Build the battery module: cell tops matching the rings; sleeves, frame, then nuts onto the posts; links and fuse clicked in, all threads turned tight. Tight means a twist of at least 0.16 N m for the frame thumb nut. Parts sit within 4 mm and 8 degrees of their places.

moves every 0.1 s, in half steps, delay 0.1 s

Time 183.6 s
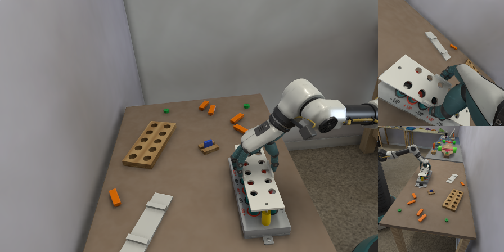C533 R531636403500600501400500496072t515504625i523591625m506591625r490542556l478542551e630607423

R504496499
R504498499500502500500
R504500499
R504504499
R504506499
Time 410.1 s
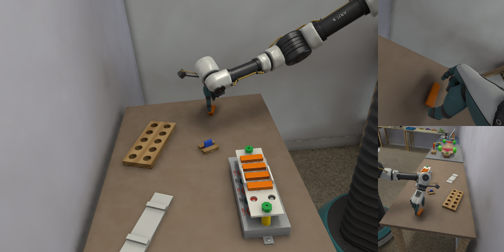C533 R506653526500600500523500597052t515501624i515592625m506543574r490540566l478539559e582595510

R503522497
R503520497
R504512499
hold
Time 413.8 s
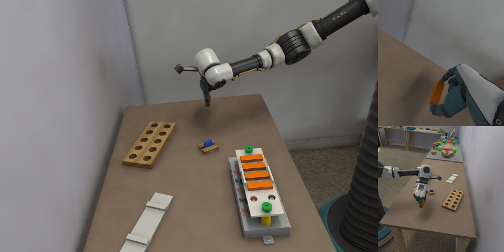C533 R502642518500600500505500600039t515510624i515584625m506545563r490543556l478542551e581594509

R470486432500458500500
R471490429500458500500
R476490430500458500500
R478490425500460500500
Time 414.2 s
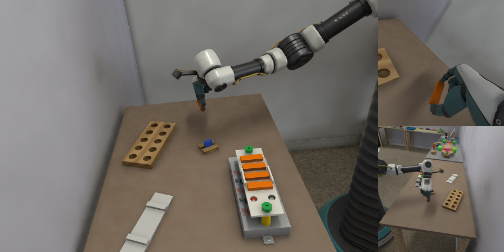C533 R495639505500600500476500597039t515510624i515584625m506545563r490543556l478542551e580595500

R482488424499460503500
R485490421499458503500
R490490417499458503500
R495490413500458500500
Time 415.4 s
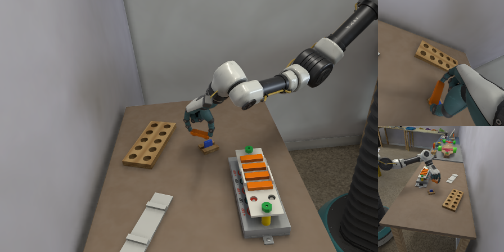C533 R495635449500600500412500548039t515510624i515584625m506545563r490543556l478542551e588600475

R554490394498472501500
R557490396498472501500
R560490397498474501500
R562488398500476500500
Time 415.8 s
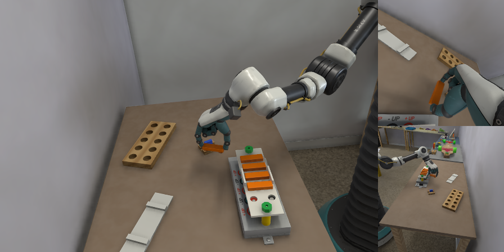C533 R505634428500600500404500529039t515510624i515584625m506545563r490543556l478542551e595603465

R565490400500478500500
R567490401500478500500
R568492403500480500500
R568494403500480500500
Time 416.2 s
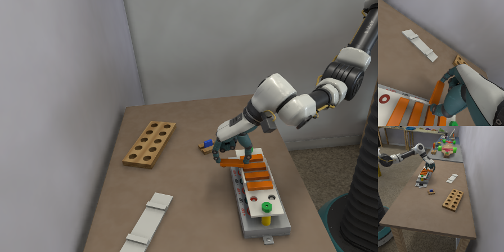C533 R517632408500600500401500514039t515510624i515584625m506545563r490543556l478542551e603603454

R564496406498480501500
R561502413498482501500
R544510440498488501500
R527514466500494500500
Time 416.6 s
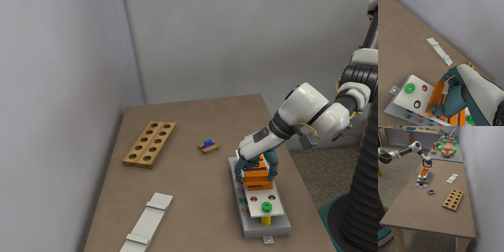C533 R529632389500600500400500500039t515510624i515584625m506545563r490543556l478542551e611600444

R509510489
hold
R503498501
hold
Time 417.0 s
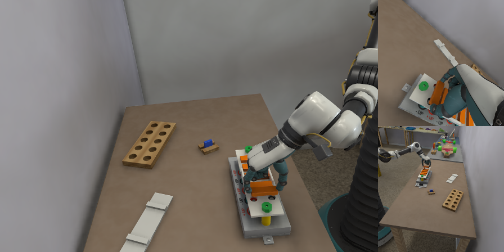C533 R532635385500600500400500498039t515510624i515584625m506545563r490543556l478542551e613600442

R504496501
R502496499500498500500
R500500500
R498506501501498502500
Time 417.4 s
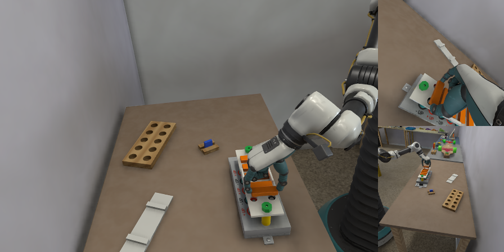C533 R532635384500600500400500497039t515510624i515584625m506545563r490543556l478542551e613600442

R501510502
R503512501
R504512501
R503508501
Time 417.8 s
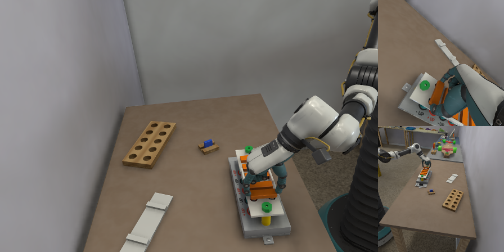C533 R531638385499600500400499496039t515510624i515584625m506545563r490543556l478542551e613600442

hold
R503498501
hold
hold
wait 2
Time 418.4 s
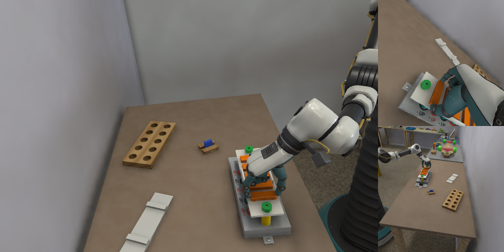C533 R531639385499600500400499496039t515510624i515584625m506545563r490543556l478542551e613601442

hold
R501496502
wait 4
R503498501t500514499i502487499
Rt500505500i501496500
Rt500499500i500501500
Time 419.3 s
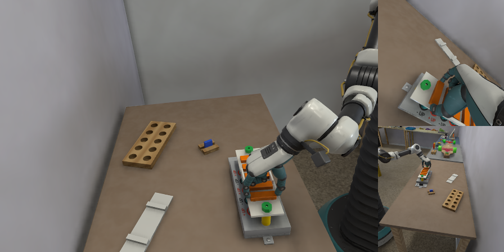C533 R531639385499600500400499496040t515510624i515584625m506545563r490543556l478542551e613600442

Rt500497500i499503500
R502498499t500495500i499505500
Rt500494500i500506500m500499505r500498504l501498503
Rt500496500i500504500m500500506r500499504l500499503
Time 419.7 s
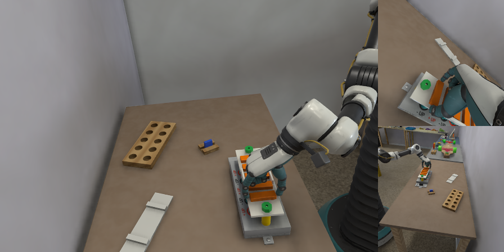C533 R531640385499600500400499496046t515506625i515588625m506545563r490543556l478542551e613600443

Rm500500506r500498507l501498505
R504494501m500500506l500499502
R504484501m500499505r500500504l500500502
R506476500499500498500m500499504r500500502l500500502
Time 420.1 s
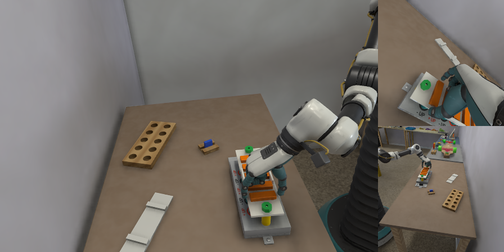C533 R531639385499600500400499496050t515503624i515591625m506544571r490540563l478540556e613600442

R506478500r500500502
R504488501
Rr500500502l501500501
Rt500505500i500495500l501499502
Rt500511500i500489500
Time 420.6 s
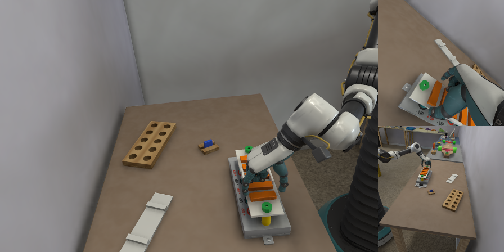C533 R532637385500600500400500496050t515503625i515591625m506543574r490541565l478540558e613600442

Rt500511500i500489500
Rt500511500i500489500
Rt500502500i500497500r500500499
Rt500507499i501492499m500500498r500500498l500501499
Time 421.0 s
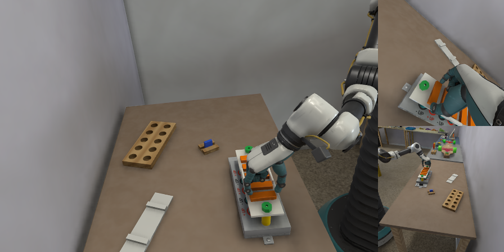C533 R531637385500600500400500496032t515514625i515579626m506543574r490541566l479539560e613600442

Rt500502500i500498500m500500501r500499500l500501500
Rt500499500m500500501
Rt500505499i500494499m499500500r500500499l501500500
R502502499t500501500i500501500m499500500r500501500l500499500
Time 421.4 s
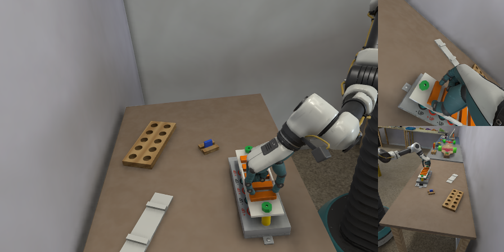C533 R531637385500600500400500496027t515517624i515575625m506543574r490540566l478540559e613600442

R502510499
R503514501m500500501r500500501
R503518501
R504524501t500499500
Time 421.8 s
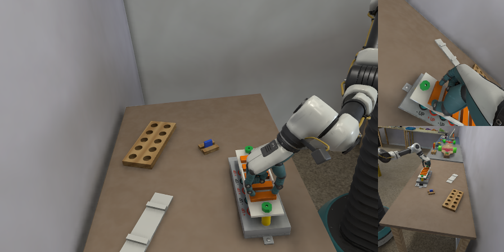C533 R531637385500600500400500496025t515519624i515573625m506543574r490541566l478539559e613600442

R504530501
Ri500503500
R505532503i499504501
Rt500500501
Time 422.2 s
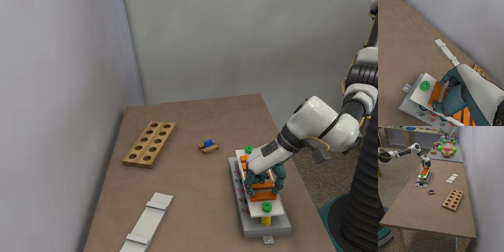C533 R531638384499600499400499497025t515518624i515573625m506543574r490540566l478539559e612600442

Ri500505501
hold
Rt501500501i500506501
hold
R504524501t501499501i500506501
R504512501i500507501
R503500501
R503494501
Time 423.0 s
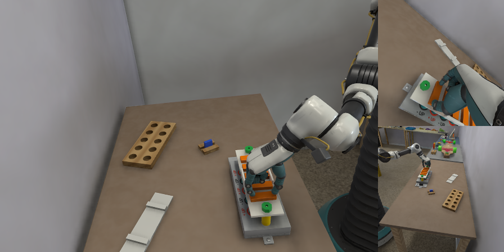C533 R531638385500600499400500497024t515519625i515574625m506543574r490540566l478539559e612600442

R504490501t501488500i500517499
Rt500484499i500517498
Ri500510499
Rt499493499i500502500
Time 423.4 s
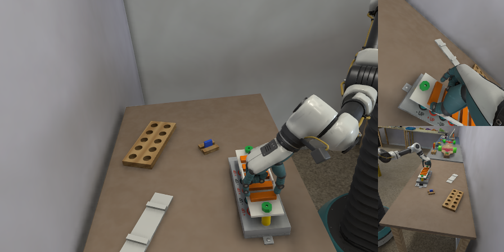C533 R531637384500600500400500496041t516510625i515589625m506543574r490540566l478539559e613600442

R503496501i500498501
hold
R502504499i500499500
R502514499
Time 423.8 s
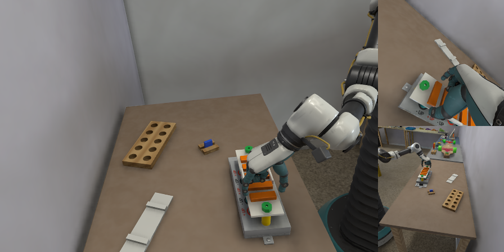C533 R532637385500600500400500496049t515503624i515591626m506543574r490540566l478539559e613600442

R503516501t500506500i500496500
R503510501i500495500
R503500501t500506500i500495500
Rt500505500i500495500
